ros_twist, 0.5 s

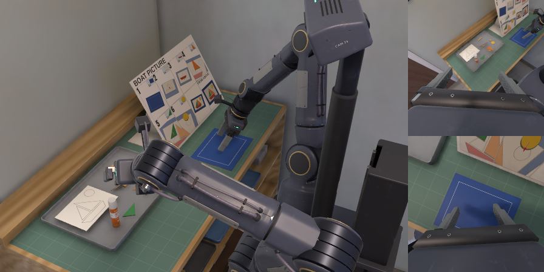R 410 -342 40, 39 21 -90, 46 -89 0, 80. L 331 267 384, 59 -43 -68, -71 -68 -19, 110. Base. Camera -156 877 1053, 37 -71 -60, -89 -45 -1

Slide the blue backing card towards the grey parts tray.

right_twist: {linear: {x: -0.013, y: 0.027, z: -0.045}, angular: {x: 0.00, y: 0.00, z: -0.01}}
right_gripper: {position: 0.080}
left_twist: {linear: {x: 0.139, y: -0.092, z: -0.180}, angular: {x: 0.04, y: 0.27, z: 0.20}}
left_gripper: {position: 0.055}
cmd_vel: {linear: {x: 0.000, y: 0.000}, angular: {z: 0.000}}
